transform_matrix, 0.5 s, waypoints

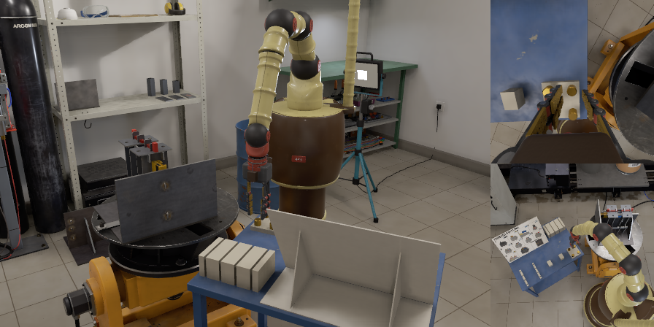R 636 -92 731, 0 0 -100, -23 -97 0, 42. Base. Camera 2057 209 1439, -91 -22 -34, -23 97 -1
matrix: 0.973 -0.233 0.004 0.636 -0.233 -0.973 -0.002 -0.092 0.005 0.001 -1.000 0.731; gripper: 0.042
base: 0.000 0.000 0.000

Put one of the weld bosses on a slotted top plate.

matrix: 0.972 -0.235 0.008 0.636 -0.235 -0.972 -0.001 -0.091 0.008 -0.001 -1.000 0.698
